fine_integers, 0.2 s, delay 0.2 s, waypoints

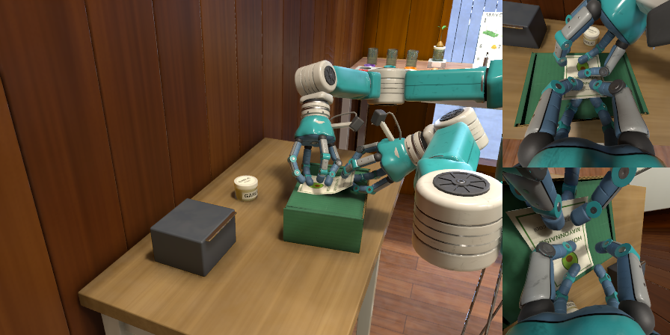R 523 -39 98, -2 60 -80, 92 32 21, 42, tips 0 -29 124, 26 0 123, 0 26 123, -22 0 122. L 451 -40 107, 80 -26 -55, 21 -73 65, 19, tips 0 15 123, 15 0 123, 0 -17 123, -17 0 123. Base. Camera 537 741 486, 13 -90 -42, -99 -14 -2
52297,-3855,9787,-14757,-22349,-7175,4162,0,-2853,12365,2624,0,12293,0,2649,12296,-2227,0,12218,45115,-4014,10749,22725,6731,10570,1933,0,1534,12308,1541,0,12297,0,-1739,12328,-1691,0,12261,0,0,0

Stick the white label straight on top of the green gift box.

52327,-3866,8934,-14781,-22347,-7213,4307,0,-3015,12436,2658,0,12303,0,2682,12306,-4844,0,12622,45140,-4365,10865,23375,7040,9716,1794,0,1611,12267,1555,0,12295,0,-1632,12337,-1791,0,12361,-61,0,0
